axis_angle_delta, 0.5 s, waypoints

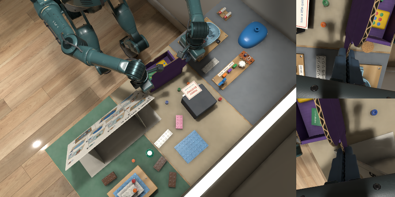R 613 -44 149, 0 14 -99, 100 3 0, 2. L 606 180 146, 0 -14 -99, -100 -3 0, 2. Base. Camera 952 -179 1190, -26 10 -96, 53 84 -5

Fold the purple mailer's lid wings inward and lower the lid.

right position: -1.0 0.1 0.0; rotation: 0.00 -0.04 -1.00 16.4; gripper: 0.3
left position: -1.0 -0.2 0.0; rotation: -0.03 -0.05 1.00 16.7; gripper: 0.3
base: 0.0 0.0 0.0
